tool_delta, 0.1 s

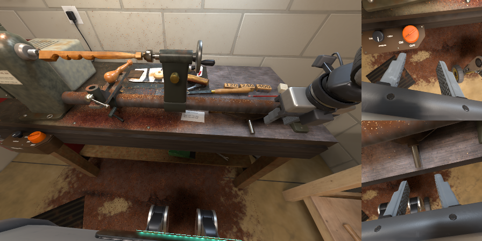R 282 261 232, 3 94 34, 100 -1 -7, 45. L -587 300 210, 14 94 32, 92 0 -40, 54. Camera 1226, 0 75 66, 100 0 0

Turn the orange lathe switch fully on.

done
